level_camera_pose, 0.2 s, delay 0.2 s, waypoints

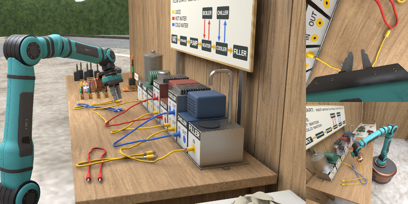R -195 429 1826, 27 94 -20, -60 0 -80, 25. Base. Camera 536, 0 24 97, 100 1 0
R451607707527594480440500420025 B500500500

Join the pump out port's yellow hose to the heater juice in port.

R436619685512593464405500470025 B500500499
